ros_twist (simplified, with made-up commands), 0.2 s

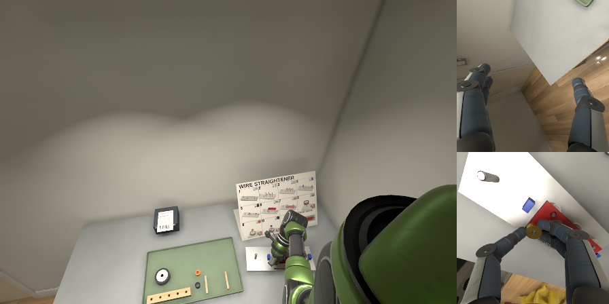R 370 -453 858, -1 -1 -100, 22 -98 0, 17, tips 0 -18 145, 12 16 146, -12 17 146. L 401 277 1104, 73 13 -67, -66 -12 -74, 126, tips 0 75 145, 12 -74 147, -12 -74 147. Base. Camera 106 -45 1838, 67 -39 -63, -51 -86 0

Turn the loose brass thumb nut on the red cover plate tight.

right_twist: {linear: {x: 0.001, y: -0.001, z: -0.002}, angular: {x: -0.03, y: -0.01, z: -1.84}}
right_gripper: {position: 0.002}
right_thumb: {thumb_x: 0.000, thumb_y: 0.005, thumb_z: -0.002}
right_index: {index_x: 0.000, index_y: -0.005, index_z: -0.002}
right_middle: {middle_x: 0.000, middle_y: -0.008, middle_z: -0.002}
left_twist: {linear: {x: 0.000, y: 0.000, z: 0.000}, angular: {x: 0.00, y: 0.00, z: 0.00}}
left_gripper: {position: 0.126}
left_thumb: {thumb_x: 0.000, thumb_y: 0.000, thumb_z: 0.000}
left_index: {index_x: 0.000, index_y: 0.000, index_z: 0.000}
left_middle: {middle_x: 0.000, middle_y: 0.000, middle_z: 0.000}
cmd_vel: {linear: {x: 0.000, y: 0.000}, angular: {z: 0.00}}
